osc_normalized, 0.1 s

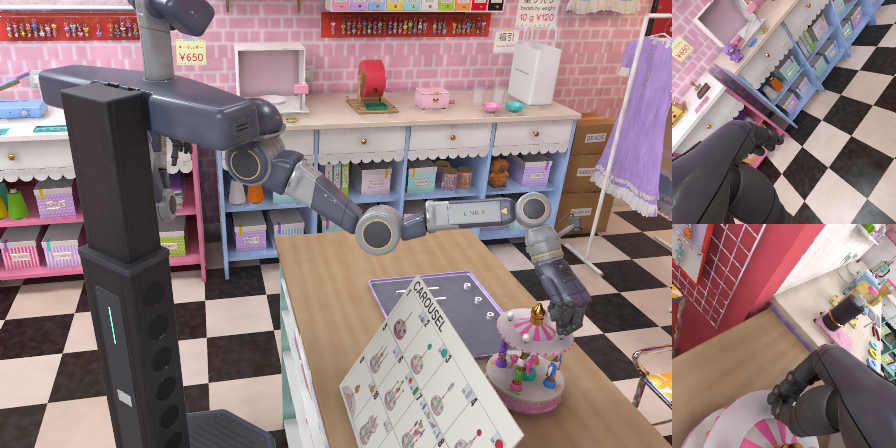R 224 -851 182, 0 -1 -100, -49 -87 1, 0, tips 15 42 124, 25 49 125, 7 49 125, -10 42 59, -22 41 53. L 410 370 217, 0 -1 -100, -92 -39 1, 96, tips 15 12 123, 21 -106 124, 4 -106 125, -13 -107 122, -28 -104 102. Base. Camera -817 -964 858, 76 47 -44, 54 -84 3

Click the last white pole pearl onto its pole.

[0.002, -0.004, 0.024, 0.000, 0.000, 0.000, 1.00, 0.000, 0.000, 0.000, 0.000, 0.000, 0.000, 0.000, 0.000, 0.000, 0.000, 0.000, 0.000, 0.000, 0.000, 0.000, 0.000, -0.004, 0.001, 0.000, 0.000, 0.000, -1.00, 0.000, 0.000, 0.000, 0.000, 0.000, 0.000, 0.000, 0.000, 0.000, 0.000, 0.000, 0.000, 0.000, 0.000, 0.000, 0.000, 0.000, 0.000]
